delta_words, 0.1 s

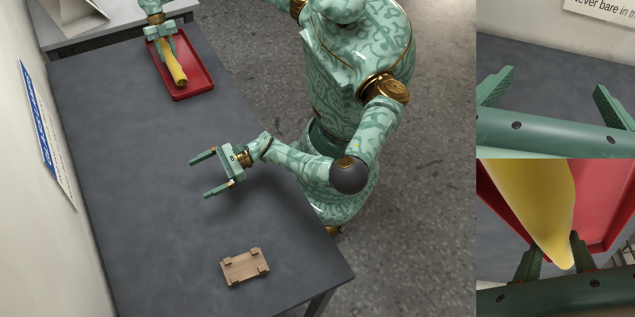R -251 1089 1201, 26 81 -53, 91 -1 42, 37. L -105 1046 649, -90 22 -38, -39 0 92, 110. Base. Camera 1149, 0 82 57, 100 0 0

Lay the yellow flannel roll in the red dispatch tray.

R right 12 down 25 away 6 tipaway 0 close 6 L right 0 B500500500
